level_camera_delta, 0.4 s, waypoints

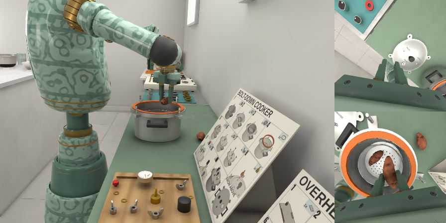R 4 255 1107, 0 100 0, 87 0 -48, 32. L -94 170 1575, 0 100 0, 52 0 -86, 22. Base. Camera 422, 1 27 96, 100 -4 0

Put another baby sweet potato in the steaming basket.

R501571500501500499469 L500500500 B500500500
